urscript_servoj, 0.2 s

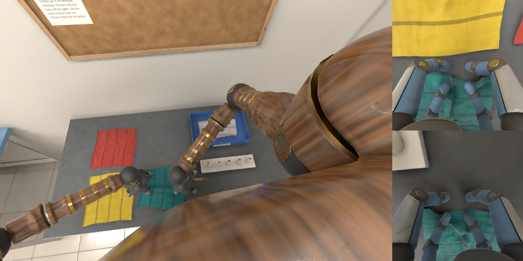R joints 30 50 -143 110 33 -73 2, 247 -53 839, -2 -9 -100, -33 94 -8, 52, tips 0 -37 178, 37 0 179, -1 35 178, -36 1 178. L joints 60 52 -143 109 28 -71 -77, 358 180 840, 4 8 -100, 94 34 6, 54, tips 0 37 179, 37 0 178, 1 -36 178, -36 0 178. Torso joints 639. Base. Head -28 64. Camera 89 -28 1862, 39 -20 -90, -46 -89 0
servoj([0.5167, 0.8796, -2.4930, 1.9114, 0.5744, -1.2710, 0.0388]) # right
rq_move(187) # right
set_thumb([0.000, -0.037, 0.178]) # right
set_index([0.037, 0.000, 0.179]) # right
set_middle([-0.001, 0.035, 0.178]) # right
set_ring([-0.036, 0.001, 0.178]) # right
servoj([1.0423, 0.9127, -2.4883, 1.9053, 0.4944, -1.2397, -1.3476]) # left
rq_move(185) # left
set_thumb([0.000, 0.037, 0.179]) # left
set_index([0.037, 0.000, 0.178]) # left
set_middle([0.001, -0.036, 0.178]) # left
set_ring([-0.036, 0.000, 0.178]) # left
set_torso([0.639])
set_base([0.000, 0.000, 0.0000])
set_head([-0.4804, 1.1189])

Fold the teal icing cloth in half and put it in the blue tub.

servoj([0.5102, 0.8732, -2.4878, 1.8984, 0.5786, -1.2710, 0.0351]) # right
rq_move(155) # right
set_middle([-0.001, 0.059, 0.185]) # right
set_ring([-0.050, 0.000, 0.183]) # right
servoj([1.0361, 0.9057, -2.4851, 1.8990, 0.4944, -1.2410, -1.3464]) # left
rq_move(216) # left
set_thumb([0.000, 0.025, 0.174]) # left
set_index([0.020, 0.000, 0.171]) # left
set_middle([0.000, -0.019, 0.171]) # left
set_ring([-0.020, 0.000, 0.171]) # left
set_torso([0.638])
